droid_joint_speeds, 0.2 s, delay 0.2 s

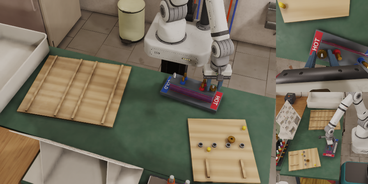R joints -39 21 121 0 38 22, 398 278 95, 0 1 -100, 29 -96 0, 35. Torso joints 536. Base. Camera 1456 284 1156, -64 -22 -74, -32 95 0

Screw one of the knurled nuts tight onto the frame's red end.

[-0.01, 0.00, 0.00, -0.01, 0.01, -2.12, 0.68, 0.000, 0.000, 0.000, 0.00]
